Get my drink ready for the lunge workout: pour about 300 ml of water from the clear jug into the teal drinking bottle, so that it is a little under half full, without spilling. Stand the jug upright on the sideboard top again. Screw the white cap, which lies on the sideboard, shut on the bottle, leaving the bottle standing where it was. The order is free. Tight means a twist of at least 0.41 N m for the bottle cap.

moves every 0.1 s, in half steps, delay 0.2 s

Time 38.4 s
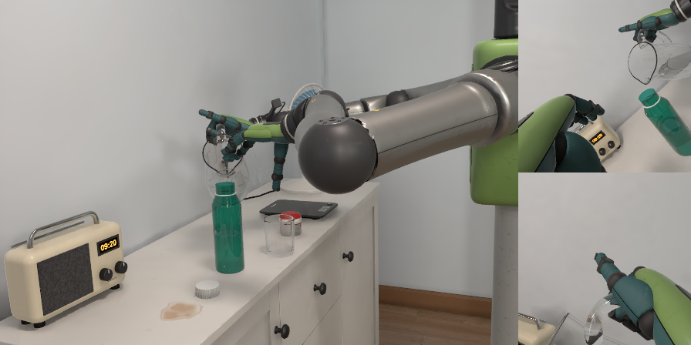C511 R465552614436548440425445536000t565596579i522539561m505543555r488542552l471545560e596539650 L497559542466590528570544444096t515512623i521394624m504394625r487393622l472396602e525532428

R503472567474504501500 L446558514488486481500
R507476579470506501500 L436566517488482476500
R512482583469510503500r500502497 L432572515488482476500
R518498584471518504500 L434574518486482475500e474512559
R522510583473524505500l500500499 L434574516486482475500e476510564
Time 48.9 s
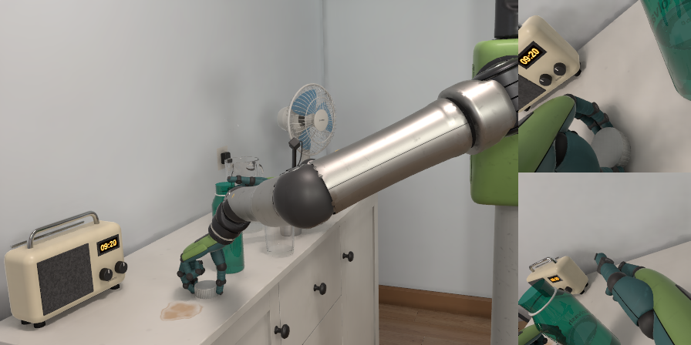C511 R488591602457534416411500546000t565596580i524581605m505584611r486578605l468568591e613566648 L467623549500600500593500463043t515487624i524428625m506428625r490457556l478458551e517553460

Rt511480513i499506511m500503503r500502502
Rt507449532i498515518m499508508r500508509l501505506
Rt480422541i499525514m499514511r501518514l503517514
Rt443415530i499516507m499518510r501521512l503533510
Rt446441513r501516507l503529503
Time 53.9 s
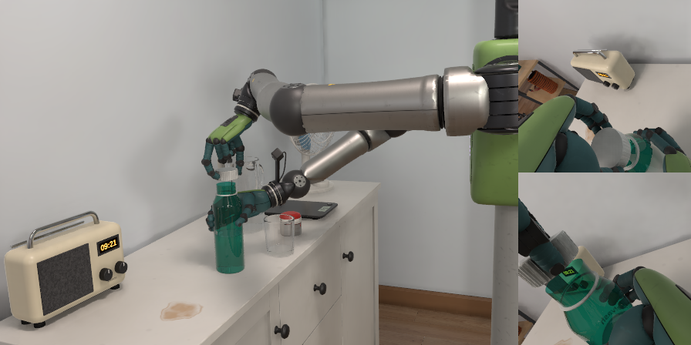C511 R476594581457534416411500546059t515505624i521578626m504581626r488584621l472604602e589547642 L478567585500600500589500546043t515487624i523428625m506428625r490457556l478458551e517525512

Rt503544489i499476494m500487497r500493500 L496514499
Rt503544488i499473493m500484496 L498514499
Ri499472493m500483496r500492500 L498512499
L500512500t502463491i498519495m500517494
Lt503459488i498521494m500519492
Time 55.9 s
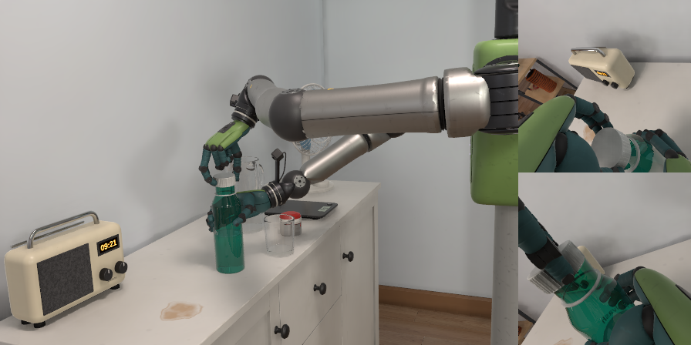C511 R476594581457534416411500546053t515511624i521578625m504580625r488583621l472602603e589547642 L477570583500600501589500546043t516487624i525429625m508429625r490457556l478458551e517527510

L507506505
L506506507
L502506507
L501506509
L499506508
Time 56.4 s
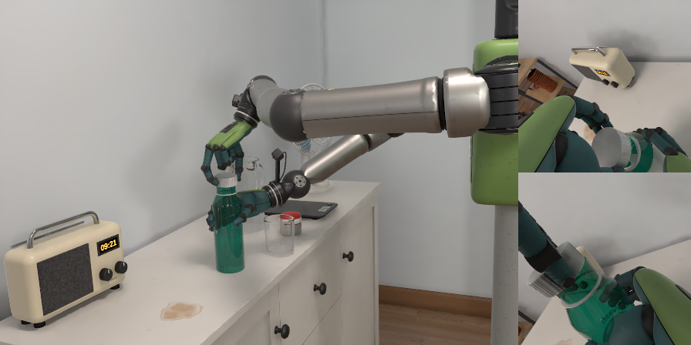C511 R476594581457534417411500546053t515510624i520577625m504580625r488583621l472602603e589547642 L478570584500600500589500547043t516487624i525429625m508428625r490457556l478458551e517528511

L497506507
L494506504
L493506502
L493506497t508453484
L493506495
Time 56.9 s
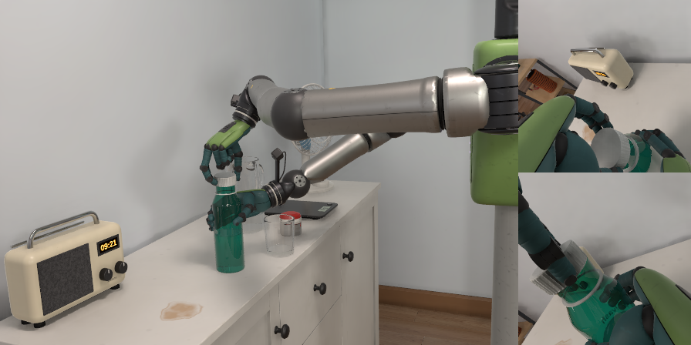C511 R476594581457534416411500546053t515511624i520577625m504580625r488583621l472602603e590547642 L477570585500600500589500546043t513487624i525430625m508428625r490457556l478458551e518527513

L500508496
L504510495
L504510495
hold
L500510500
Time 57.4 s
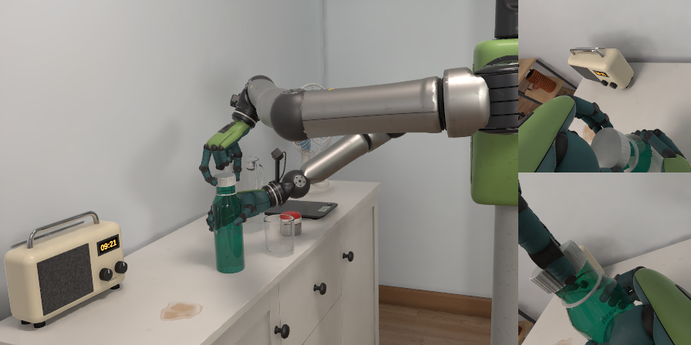C511 R476594581457534416411500546053t515511624i520577625m504580625r488583621l472602603e589547642 L477570584500600501589500546043t515487624i525429625m508429625r490457556l478458551e517528511

hold
hold
L500508500
L498506499t508453484m498522491
L493504502
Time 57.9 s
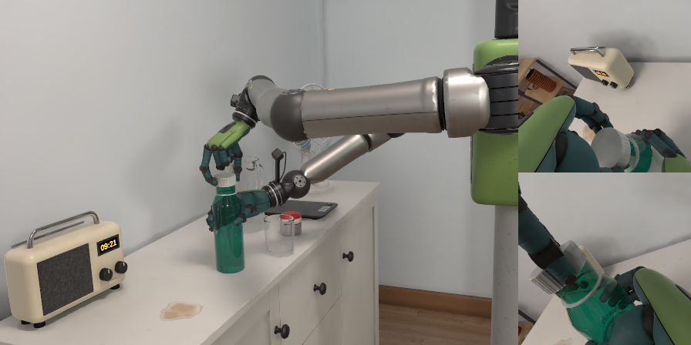C511 R476594581457534416411500546053t515511624i520577625m504580625r488583621l472602603e589547642 L477570584500600501589500546043t515487624i525429625m508429625r490457556l478458551e517528511

Rt501543488i500473493m501484496 L488506504
L489506500
L495506492
L498506489e494496487
L500506489
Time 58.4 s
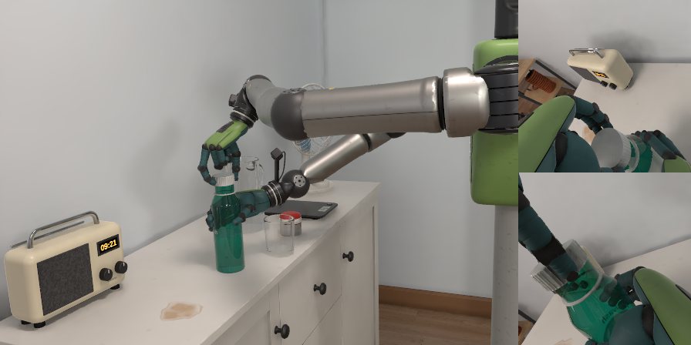C511 R476594581457534416411501546053t515511624i521578625m504580625r488584621l472602603e589547642 L476570584501600500589499546043t516488624i524430625m507429625r490457556l478458551e517527511

L503506491
L505506491
L508506496
L507506503
L508506507t501452483
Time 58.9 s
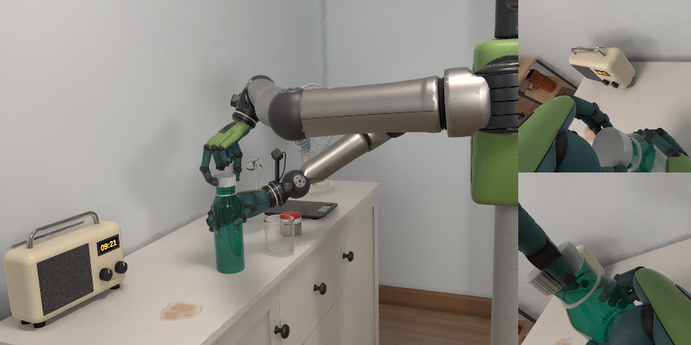C511 R476594581457534416411500545053t514511624i521577625m504580625r488584621l472602603e589547642 L477570583500600501589500546043t520488624i524430625m507430625r490457556l478458551e516527509

L507506511
L504506512t499453484
Rt503544489 L500506511
L498506512
L494506511
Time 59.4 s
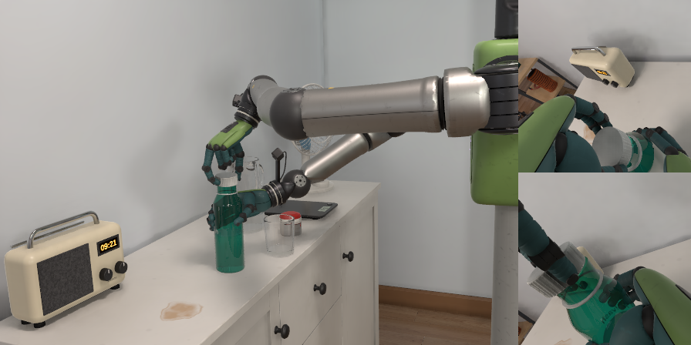C511 R476594582457534417411500546053t514510624i521577625m504580625r488583621l472602603e590547643 L478570584500600500588500547043t519487624i524429625m507429625r490457556l478458551e517527512

L492502505
L491500501
L491498497t501460489i497520495m499518493
L492498493t501461489i497519495
L499502491t502456486i497521494m499519492
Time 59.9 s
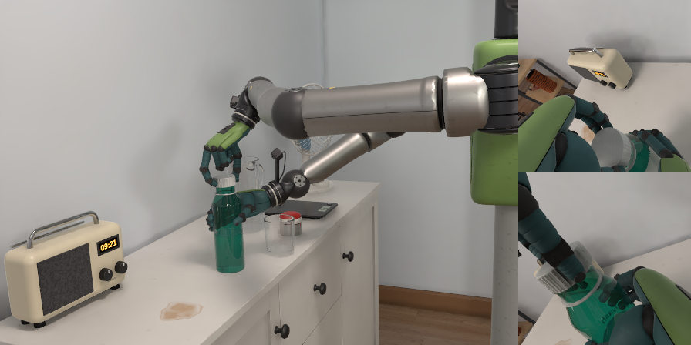C511 R476594581457534416411500546053t516511624i521577625m504580625r488583621l472602603e589547642 L476571585500600500589500546043t517487624i524429625m507429625r490457556l478458551e518527513

L505504491t503452484i497523493m499521491
L506504496
Lt501459488i498519494m499518493
Lt500465491i498516495m499515494
hold
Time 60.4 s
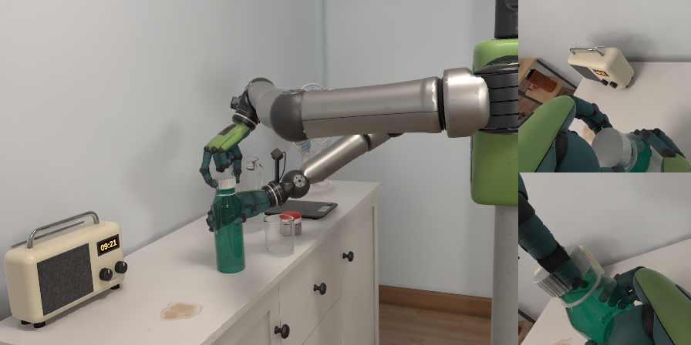C511 R476594581457534416411500546053t516510624i521577625m504580625r488583621l472602603e589547642 L477571584500600500589500546043t517487624i523429626m508429625r490457556l478458551e517528511

hold
L501506498
L501512498
L498514499t501463490i498518495m498517493
L498510499500504500500t502458488i497520494m498519492
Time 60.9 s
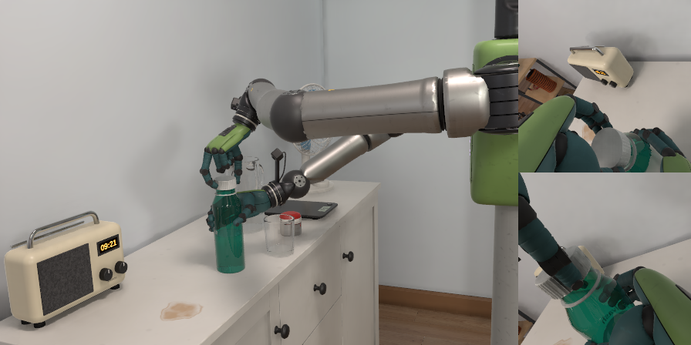C511 R476594581457534417411500546053t516510624i521577625m504580625r488583621l472602603e589547642 L477573584500600500589500546043t516487624i524429625m507429625r490457556l478458551e517528511

L500506500500518500500t502454485i497522493m499521491
L500504500500534500500t503453484i497523493m499522491
L498502499500554500500t502453484e480496446
L498502499500572500500e476496427
L499502497500580500500e478500421
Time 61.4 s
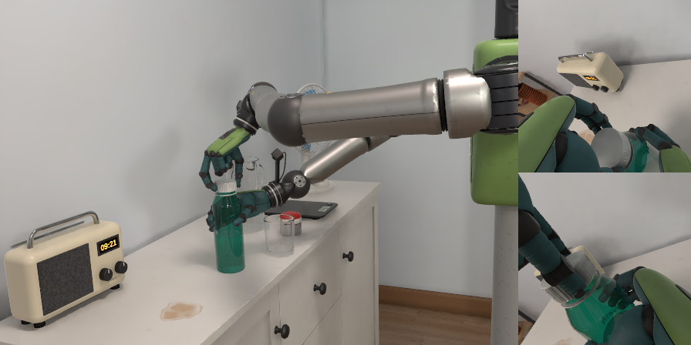C511 R476594581457534417411500546053t515510624i522577625m504580625r488583621l472602603e589547642 L477574585500600500597500523043t517487624i523429625m506429625r490457556l478458551e515529505

L499502497502582501500e484504423
L499502497502580501500e488506429
L499502497500580500500e491506439
L498502499500582500500e496508447
L498502499502582501500t500453484e497508456
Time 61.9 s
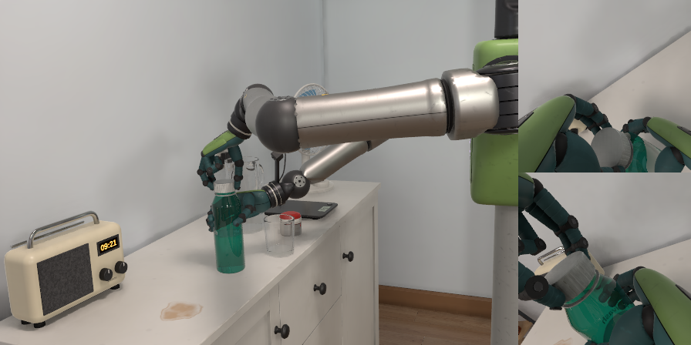C511 R476594581457534417411500546053t515510624i522577625m504580625r488583621l472602603e589547642 L477574585500600500587500451043t517487624i523429625m505429625r490457556l478458551e511529487

L499500497502580501500
L497500497500580500500
L497500497500582500500
L497500497502582501500t499454484
L499500497502580501500
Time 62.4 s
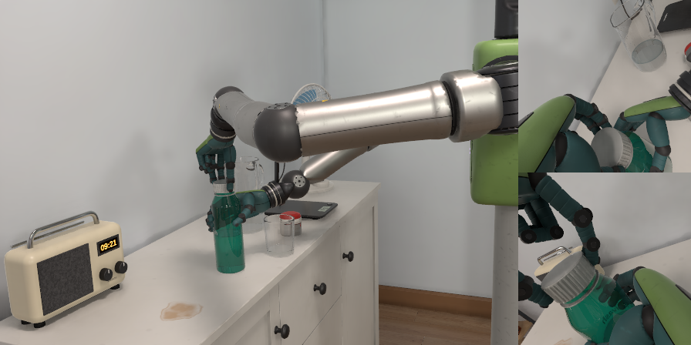C511 R476594581457534417411500546053t516510624i522577625m504580625r488583621l472602603e589546642 L477574585500600499530500405042t517486624i523429625m505429625r490457556l478458551e510532482

L499502497500580500500
L497502497500582500500
L497502497500578500500
L498502499499564502500
L498502499499546502500
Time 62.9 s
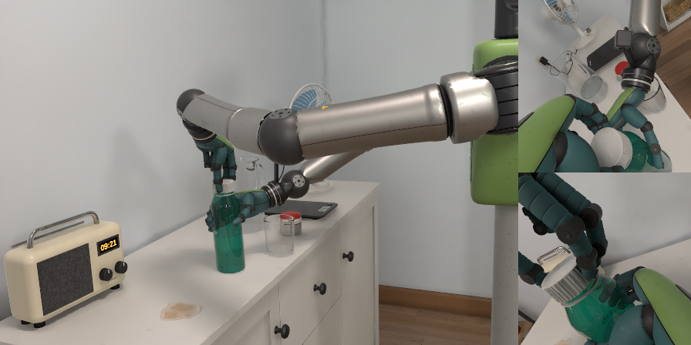C511 R475594581457535417411500546053t516510624i521577625m504580625r488583621l472602603e589546642 L478574585500600500464501407043t516486624i523428626m505428625r490457556l478458551e512535493

L497502497499524502500t499454484
hold
L495500496499502502500
Rt500544489r501492498
Lt501465491i499518495m500518493
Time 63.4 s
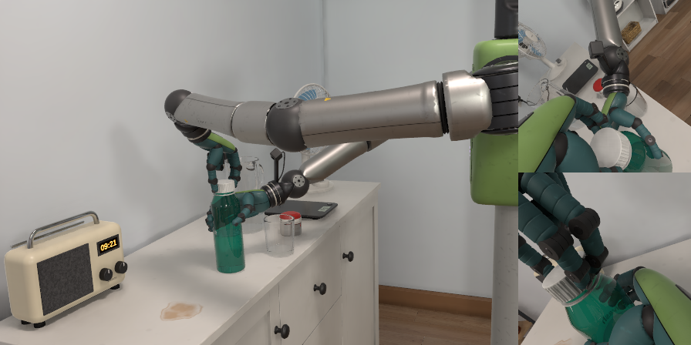C511 R475594581457534416411500546053t516511624i521577625m504580625r488583621l472602603e589547642 L478574585500600501439501421043t513486624i523428626m505427625r490457556l478458551e516531506

Lt500488499i500506499m500507499
Lt500501500i500499500m499500500
L496502499t500501500i499499500m500499500
Lt500502500i499499500m500499500
Lt500502500i499499500m500499500
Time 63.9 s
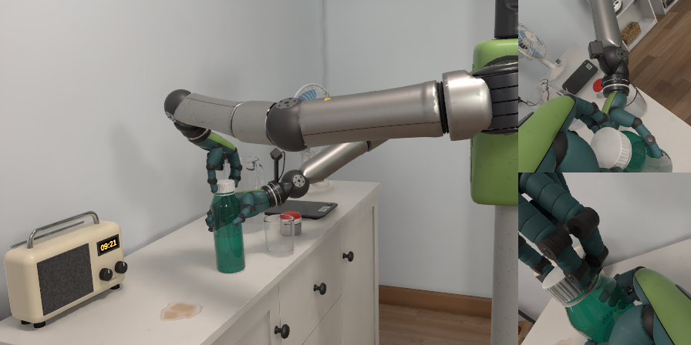C511 R476594581457534416411501546053t516511624i521577625m504580625r488583621l472602603e589547642 L478574585500600501439501421046t514487624i524426626m505425626r490457556l478458551e516531506

Lt500504500i499496500m500496500r500501501l500501501
Lt501506499i500490499m500490499r500501502
L498498499500500500500t501506500i500488499m501487499r500502506l501502505
Lt501503500m501493499r500501504l501501504
Li500498500m501499500r500503504l501501506
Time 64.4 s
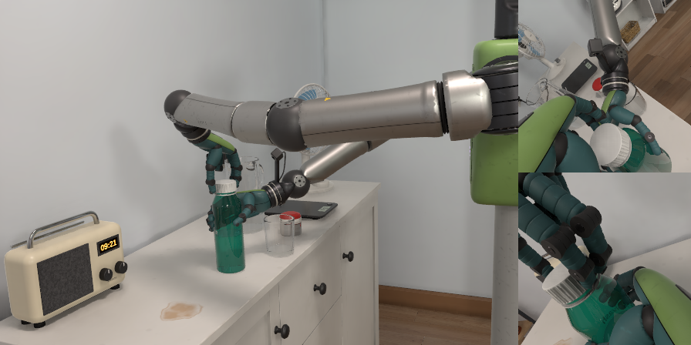C511 R476594581457534416411500546053t515510624i521577625m504580625r488583621l472602603e589547642 L477575585500600500439500421064t514493624i523415625m506414625r490458558l478460553e516531507

L500500500t501499500r500502503
Lr500501503l500501503
Li501501500r500500502
Lt500499500r500500502l500500501
Lr500499502
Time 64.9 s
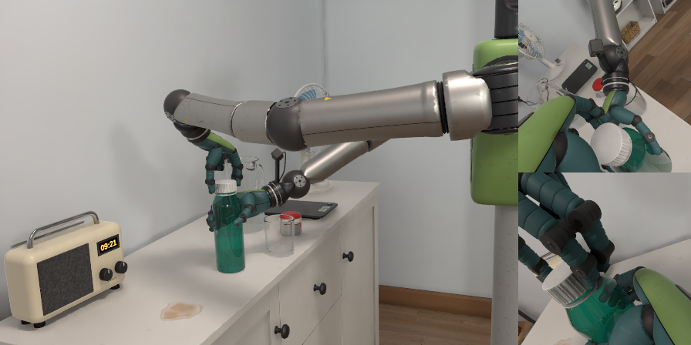C511 R476594581457534416411500546053t515510624i521577625m504580625r488583621l472602603e589547642 L477574585500600500439500421066t515494624i523413625m507413625r490461564l478461559e516531507

hold
hold
L500500500500498500500
L500498500500484500500
L498496499498464499500e484508445
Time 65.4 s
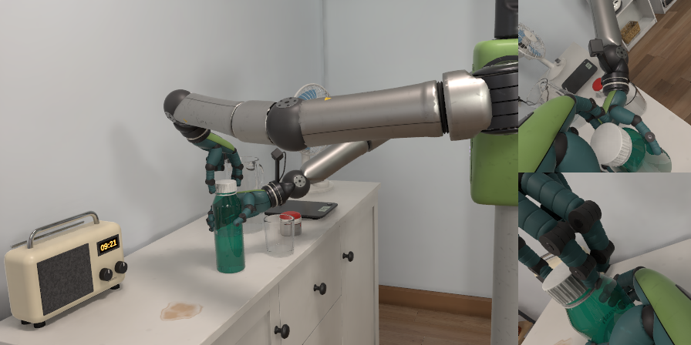C511 R476594581457534416411500546053t515510624i521577625m504580625r488583621l472602603e589547642 L477574585500600500439500420065t515493624i524413625m507413625r490460566l478461559e516531506

L496496499498444499500
L498498499500428500500
L501500498500420500500
L501500498500418500500
L500500500500420500500e493482450
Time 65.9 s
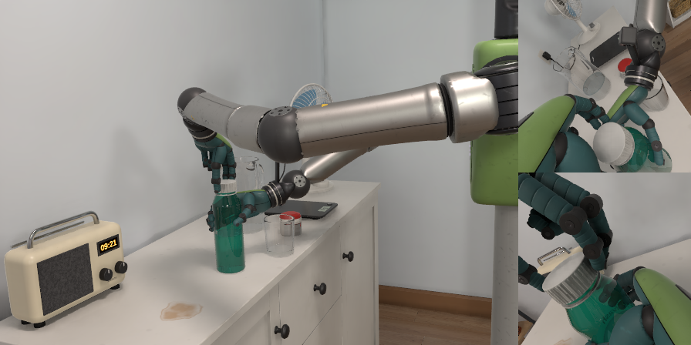C511 R476594581457534416411500546053t515510624i521577625m504580625r488583621l472602603e589547642 L477574585500600499482499402065t515493624i524413625m507413625r490460566l478461559e512534492

L500500500503420499500e495476468
L498500499501418498500
L500500500501418498500
Rt503544489i498474494m501484497r500492499 L500500500500418500500
L501500498500418500500
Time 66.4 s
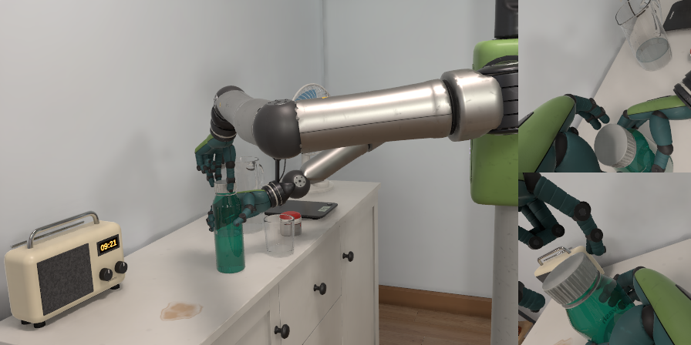C511 R476594581457534416411500546053t515510624i521577625m504580625r488583621l472602603e589547642 L477574585500600500561500421065t515493624i524413625m507413625r490460566l478461559e510529481

L500500500498418499500
L500502500498420499500e507490560
L500502500498418499500e510490566
L501502498499418497500e516494572
L503502499499418497500
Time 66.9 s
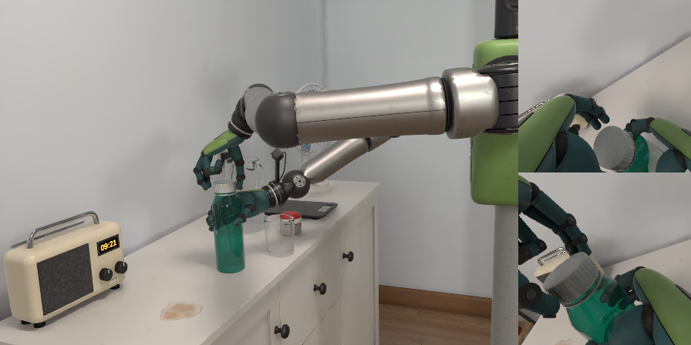C511 R476594581457534416411500546053t515510624i520577625m505579626r488583621l472602603e589547642 L477574584500600501599501485065t515493624i524413625m507413625r490460566l478461559e512527494

L503502499496420499500
L504502500497420497500
L504502501499420497500
L504502500497434497500e533492572
L504502500496454499500e525480552
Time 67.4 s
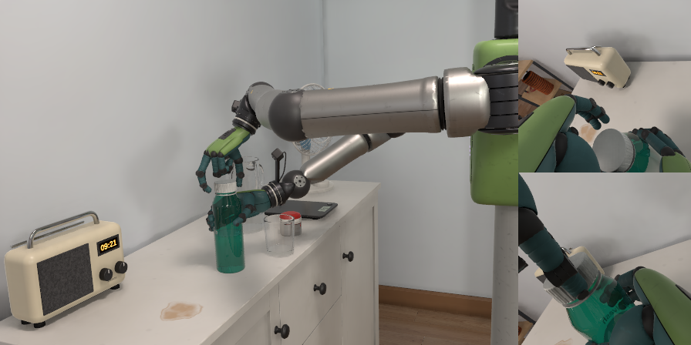C511 R476594581457534416411500546053t515510624i520577625m505579626r488583621l472602603e589547642 L477574584500600501582500557065t515493624i524413625m507413625r490460566l478461559e519528514

L502500501498476499500e514484526
hold
L500500500500500500500
hold
Lt500496500i500504500m500503500
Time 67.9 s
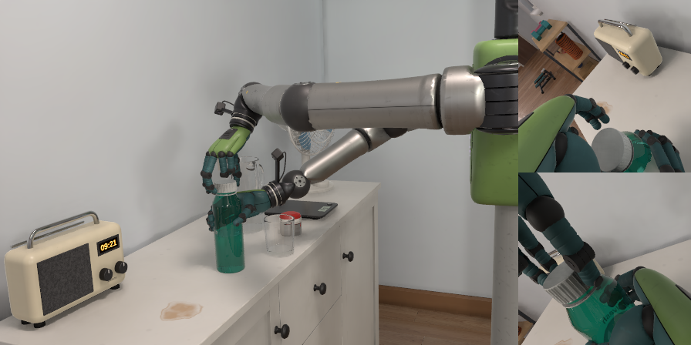C511 R476594581457534416411500546053t515510624i520577625m505579626r488583621l472602603e589547642 L477574584500600500568500574065t515493624i524413625m507413625r490460566l478461559e522525521

Lt500494500i500506500m500505500
Lt500494500i500506500m500505500
Lt500499500i500505500m500505500
Li500505500m500505500
Lt500501500i500505500m500505500
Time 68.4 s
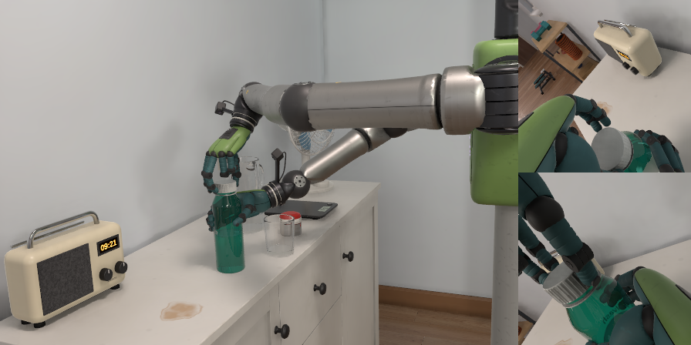C511 R476594581457534416411500546053t515510624i520577625m505579626r488583621l472602603e589547642 L477574584500600500568500573056t515490624i524419625m507418625r490460566l478461559e522525521

Li500505500m500505500
Li500505500m500505500
Li500504500m500505500
Li500504500m500505500
Li500504500m500505500
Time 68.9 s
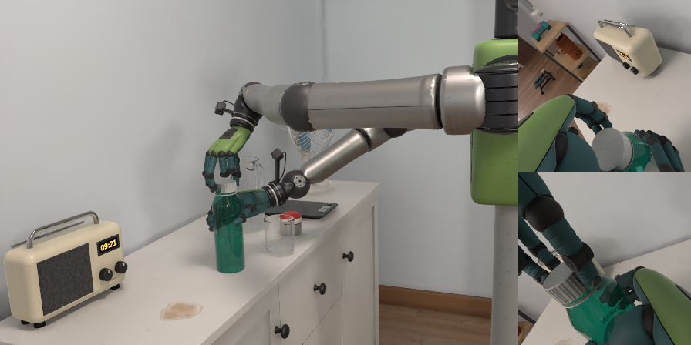C511 R476594581457534416411500546053t515510624i520577625m505579626r488583621l472602603e589547642 L477574584500600500568500574049t515491624i524427625m506427625r490460566l478461559e522525521

Lt500497500i499500500m499500500
Lt501480499i499506499m500506498r500500499l501500499
Lt502463493i498514496m499514495r500500497l501500497
Lt504453486i498522493m499521491
Lr500500497l501500497
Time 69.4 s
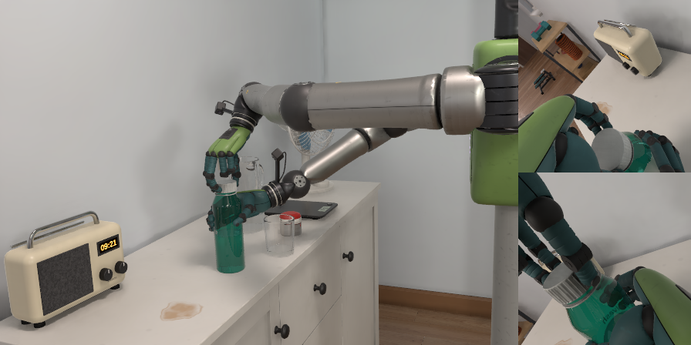C511 R476594581457534416411500546053t515510624i520577625m505579626r488583621l472602603e589547642 L477574584500600500568500573045t515488624i524429625m506429625r490460565l479461558e522525521

Lt504454485i497525492m500524490r500500497l501500498
Lt503457487i497523493m500522491l500500498
Lt502465491i497519495m500518493r500500497l500500498
L500502500500502500500t502460488i497521494m499520492l500500498
L498502499500518500500t503455486i497523493m499522491r500499497l500499498
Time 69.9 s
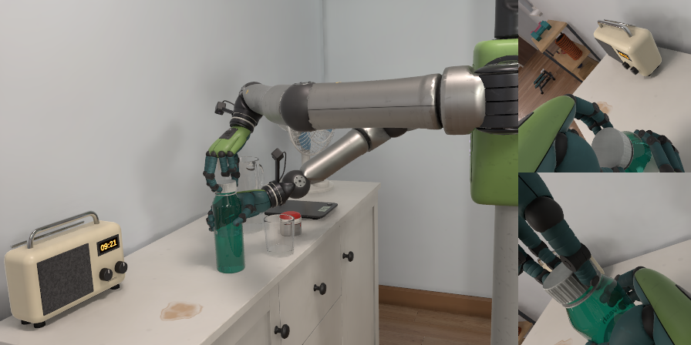C511 R476594581457534417411500546053t515510624i520577625m505579626r488583621l472602603e589547642 L477574584500600500568500574043t516488625i524429625m506429625r490460560l479461554e522525521

L498504499500536500500t502462490i497519494m499519493l500499498
Ri500474494m500484495 L498504499500558500500t502461489
L498504499500576500500t503457487i497521493m499521492r499499499l500499499
L498504499501584503500t503453484i498524492m500523490l500499499e466492415
L498502499501584503500r500499499e472492415
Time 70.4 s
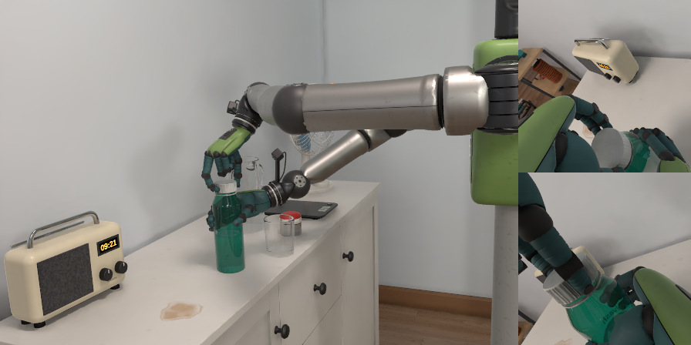C511 R476594581457534417411500546053t515510624i520577625m505579625r488583621l472602603e589547642 L477574584500600500592500540043t516488624i523429625m505430625r490459557l479459552e516525510

L498502499500584500500r500499499l500499499e479498420
L498502499500584500500m498522491e484502423
L498502499502584501500e487504427
L498502499502584501500e492508435
L498502499502586501500e495510445
